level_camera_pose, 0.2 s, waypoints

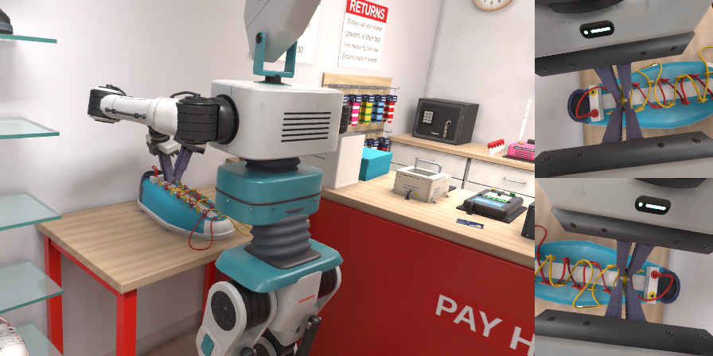R -292 452 1552, -29 95 -9, -74 -16 66, 7. L -315 452 1526, 12 93 36, 73 16 -66, 7. Base. Camera 1357, 3 26 96, 100 -10 0
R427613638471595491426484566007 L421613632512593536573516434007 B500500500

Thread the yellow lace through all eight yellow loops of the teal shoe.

R427613638470595489426484566000 L421613632512593535573516434020
